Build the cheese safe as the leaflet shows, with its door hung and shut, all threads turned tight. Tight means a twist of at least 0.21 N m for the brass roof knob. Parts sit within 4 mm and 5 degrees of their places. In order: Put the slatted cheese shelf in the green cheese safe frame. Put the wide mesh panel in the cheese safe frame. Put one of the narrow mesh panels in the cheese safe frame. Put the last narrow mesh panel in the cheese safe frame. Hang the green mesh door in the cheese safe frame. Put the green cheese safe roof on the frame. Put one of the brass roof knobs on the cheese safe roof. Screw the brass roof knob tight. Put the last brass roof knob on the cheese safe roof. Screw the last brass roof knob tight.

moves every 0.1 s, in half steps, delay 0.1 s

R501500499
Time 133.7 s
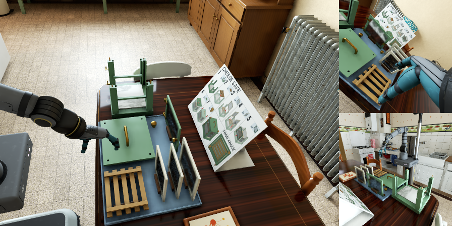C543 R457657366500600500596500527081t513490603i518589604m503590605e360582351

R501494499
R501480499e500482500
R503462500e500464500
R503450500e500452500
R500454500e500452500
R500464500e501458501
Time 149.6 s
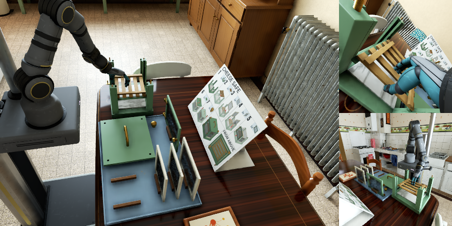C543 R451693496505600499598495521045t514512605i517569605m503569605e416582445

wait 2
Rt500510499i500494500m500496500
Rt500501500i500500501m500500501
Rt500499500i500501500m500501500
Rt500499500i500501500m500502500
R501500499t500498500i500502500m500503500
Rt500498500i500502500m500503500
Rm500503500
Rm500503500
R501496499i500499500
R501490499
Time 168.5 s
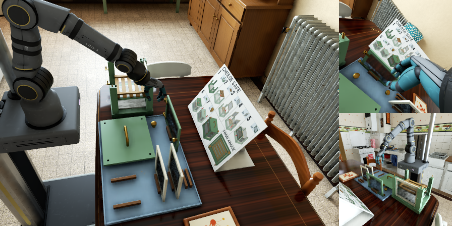C543 R497658430499600501597500526022t513522604i518557605m503556605e404573418

R522506378
R520510382
R519512386
R518514393
R517516398
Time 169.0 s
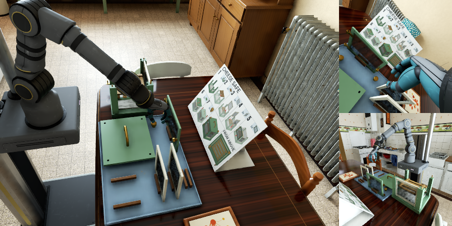C543 R502660402499600501597501526022t513522604i518557605m503556605e412575412

R517520403
R514524409
R514532417499500499500
R512536429
R511542444
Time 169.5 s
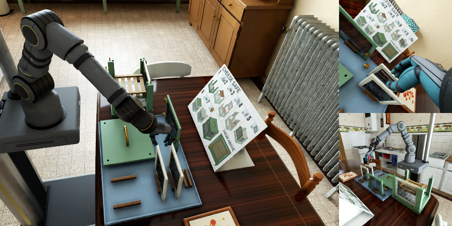C543 R506666380499600500597500526022t513522604i518557605m503556605e421580404

R507544460e529524478
R505538477
R501526490
R500512497
hold
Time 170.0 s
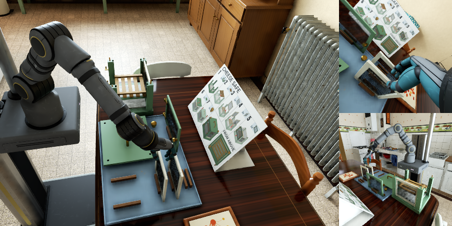C543 R507674373500600500597500526022t513522604i518557605m503556605e427585398

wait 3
R500500503
hold
R500500503
hold
hold
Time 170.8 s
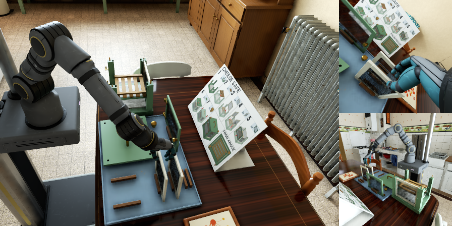C543 R507674374500600500597500526022t513522604i518557605m503556605e427585398

R500512500
R501524499
R501532499
R501528499
R500520500
R500512500
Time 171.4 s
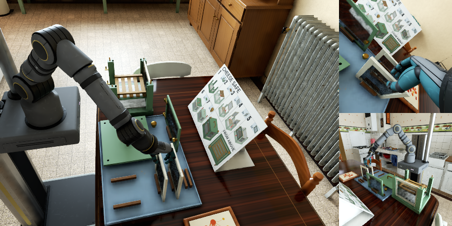C543 R507679373500600500597500526022t513522604i518557605m503556605e428587397

hold
hold
R501500501
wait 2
Rt499503501i500497500m500497500
hold
